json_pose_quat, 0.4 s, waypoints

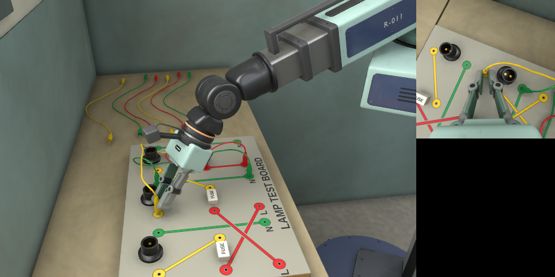R 456 503 33, 30 49 -82, 85 -53 0, 11. Base. Camera 119 967 528, 38 -76 -53, -90 -44 -2
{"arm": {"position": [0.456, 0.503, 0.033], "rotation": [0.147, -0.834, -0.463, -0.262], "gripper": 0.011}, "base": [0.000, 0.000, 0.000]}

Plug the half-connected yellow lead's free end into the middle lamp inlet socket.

{"arm": {"position": [0.456, 0.502, 0.022], "rotation": [0.145, -0.835, -0.463, -0.261], "gripper": 0.000}}
